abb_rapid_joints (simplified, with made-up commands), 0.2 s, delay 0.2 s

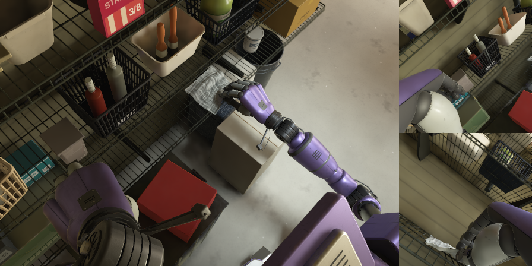R joints 32 35 -10 105 16 -17 21, 993 -439 661, 82 16 -55, 54 10 84, 0, tips 26 71 219, 37 93 220, 7 88 219, -22 88 213, -49 92 191. L joints 152 40 -72 97 98 -112 59, 642 279 1238, 0 0 -100, -100 0 0, 168, tips 26 19 216, 37 -182 218, 7 -183 219, -22 -184 213, -49 -181 180. Torso joints 131. Camera 408 283 1994, 33 -33 -88, -60 -79 7
T_ROB_R: MoveAbsJ [32.2,35.4,-9.6,105.0,16.5,-16.9,21.4], v10, fine, tool0;
T_ROB_R: g_MoveTo 0.0;
T_ROB_R: Set_thumb [26.3,71.1,218.6];
T_ROB_R: Set_index [37.0,92.9,220.5];
T_ROB_R: Set_middle [6.8,87.5,219.5];
T_ROB_R: Set_ring [-21.6,88.0,213.0];
T_ROB_R: Set_little [-48.5,92.1,191.1];
T_ROB_L: MoveAbsJ [152.4,40.5,-72.0,97.0,98.1,-111.5,58.9], v10, fine, tool0;
T_ROB_L: g_MoveTo 168.0;
T_ROB_L: Set_thumb [26.5,18.6,216.2];
T_ROB_L: Set_index [36.8,-182.4,218.3];
T_ROB_L: Set_middle [7.0,-183.0,219.2];
T_ROB_L: Set_ring [-21.9,-184.0,212.7];
T_ROB_L: Set_little [-49.0,-180.9,179.9];
Set_torso [131.2];

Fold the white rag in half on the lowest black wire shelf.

T_ROB_R: MoveAbsJ [46.8,38.0,-18.6,99.7,22.8,-32.6,21.4], v300, fine, tool0;
T_ROB_R: Set_thumb [27.5,87.8,213.1];
T_ROB_R: Set_index [36.0,82.7,216.7];
T_ROB_R: Set_middle [7.2,83.9,217.9];
T_ROB_R: Set_ring [-21.6,88.6,213.0];
